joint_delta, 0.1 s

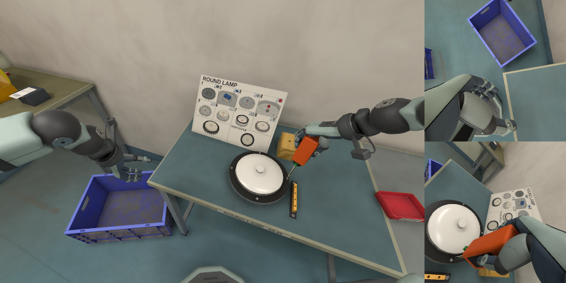R joints 148 76 60 114 69 -21 -83, 436 -311 1078, 1 1 -100, 78 62 1, 35, tips 13 14 104, 17 62 105, 2 62 105, -11 62 103. L joints 130 54 60 118 69 -18 80, 458 202 1001, 28 -71 -65, 10 -65 75, 56, tips 13 -5 104, 17 -74 105, 3 -74 105, -11 -74 102. Torso joints 722. Base. Camera 134 -7 1455, 68 -4 -73, -7 -100 0

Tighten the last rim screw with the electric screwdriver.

R499501499502498502498485t500544480i499474491m501486495r502492498 L500501500501500500500499t500500500i501499500m500500500r500500500 B500500500
